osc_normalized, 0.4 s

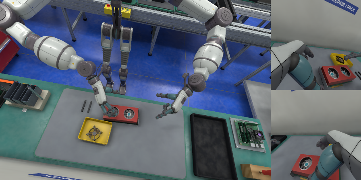R 635 132 146, -3 70 -71, 100 5 1, 119, tips 22 -13 152, 30 128 154, 6 130 155. L 617 382 165, 2 -76 -65, -100 -3 1, 85, tips 21 14 152, 22 -129 153, 9 -55 92. Camera 941 196 888, -49 4 -87, -13 98 12

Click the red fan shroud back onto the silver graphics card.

[-0.155, -0.219, 0.141, 0.123, 0.004, -0.005, -1.00, 0.000, 0.000, 0.000, 0.000, 0.000, 0.000, 0.000, 0.000, 0.000, -0.054, 0.063, 0.044, 0.000, 0.000, 0.000, -0.44, 0.000, 0.000, 0.000, 0.000, 0.000, 0.000, 0.000, 0.000, 0.000]
